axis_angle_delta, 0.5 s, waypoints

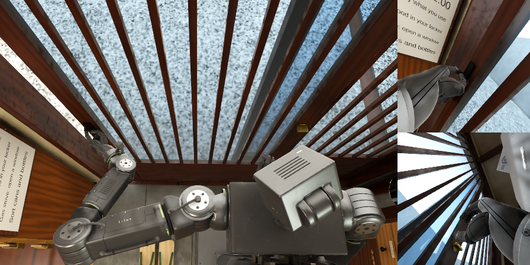R 253 -10 981, 94 -34 2, 1 7 100, 26, tips 13 21 104, 18 59 105, 4 59 105, -11 60 102, -23 61 92. L 363 563 943, 93 8 -37, 7 -100 -3, 0, tips 28 -65 79, 25 -93 101, 5 -33 54, -8 -32 49, -18 -31 46. Camera -32 212 1982, 35 0 -94, 1 -100 0

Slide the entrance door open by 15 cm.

right position: 0.4 -0.1 -0.1; rotation: -0.03 0.92 -0.39 0.2; gripper: 2.6; thumb: 0.0 0.0 0.0; index: 0.0 0.0 0.0; middle: 0.0 0.0 0.0; ring: 0.0 0.0 0.0; little: 0.0 0.0 0.0
left position: -5.4 -0.1 0.8; rotation: -0.13 0.18 -0.98 3.4; thumb: 0.0 -0.1 0.0; index: -0.1 2.4 0.5; middle: 0.0 0.0 0.0; ring: 0.0 0.0 0.0; little: 0.0 0.0 0.0
